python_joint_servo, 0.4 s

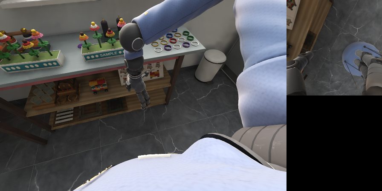R joints 106 30 -112 136 -70 -1 -12, 511 -86 674, 1 1 -100, -91 -42 -1, 130, tips 0 -77 176, 15 75 178, -15 75 178. Torso joints 448. Base. Head -15 55. Camera 125 -23 1252, 55 -15 -82, -26 -97 0
arm.servo_j([1.852, 0.519, -1.963, 2.365, -1.225, -0.014, -0.210])
arm.gripper.move(0.130)
arm.move_thumb(0.000, -0.077, 0.176)
arm.move_index(0.015, 0.075, 0.178)
arm.move_middle(-0.015, 0.075, 0.178)
torso.move(0.448)
base.move(0.000, 0.000, 0.000)
head.move(-0.262, 0.960)

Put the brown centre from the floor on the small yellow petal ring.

arm.servo_j([1.850, 0.520, -1.962, 2.366, -1.225, -0.015, -0.211])
torso.move(0.443)
head.move(-0.260, 0.959)
